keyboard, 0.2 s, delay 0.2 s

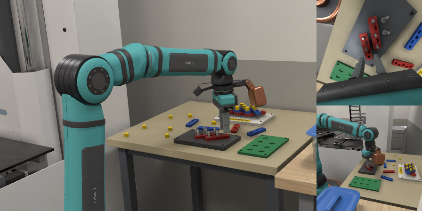R 187 497 1547, 0 100 0, -15 0 99, 28. Camera 549, -2 25 97, 100 8 0

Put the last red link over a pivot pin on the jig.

> d19 f5 w42 e10 z40
